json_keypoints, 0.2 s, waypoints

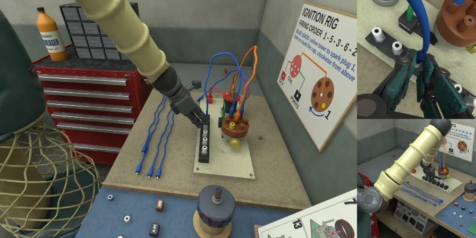R 773 -376 88, 57 -8 -82, -14 -99 0, 13. Base. Camera 507 -868 520, 27 75 -61, 94 -35 -1
{"arm": {"points": [704.9, -366.3, 185.7, 775.6, -359.5, 87.6, 771.0, -391.9, 87.5]}, "base": [0.0, 0.0, 0.000]}

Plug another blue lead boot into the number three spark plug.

{"arm": {"points": [707.0, -367.1, 167.7, 776.8, -366.0, 69.6, 774.1, -385.8, 69.5]}, "base": [-0.1, 0.0, 0.000]}
